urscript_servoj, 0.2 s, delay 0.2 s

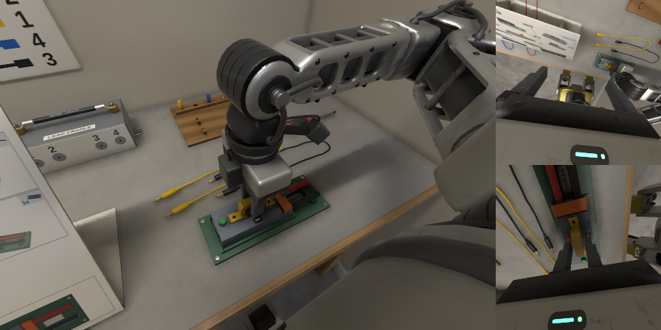R joints 94 49 -87 140 -84 92 4, 277 -147 71, 0 0 -100, -100 6 0, 25. L joints 156 18 -113 80 -30 104 -123, 335 70 394, 0 0 -100, 0 -100 0, 110. Torso joints 341. Base. Head -30 47. Camera 109 -40 373, 59 -34 -73, -50 -86 0
servoj([1.6341, 0.8621, -1.5233, 2.4356, -1.4713, 1.5997, 0.0650]) # right
rq_move(197) # right
servoj([2.7185, 0.3069, -1.9685, 1.3932, -0.5248, 1.8185, -2.1471]) # left
rq_move(0) # left
set_torso([0.341])
set_base([0.000, 0.000, 0.0000])
set_head([-0.5285, 0.8220])

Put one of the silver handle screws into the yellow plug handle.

servoj([1.7273, 0.8523, -1.4240, 2.4025, -1.3046, 1.6691, 0.0601]) # right
set_head([-0.5280, 0.8209])
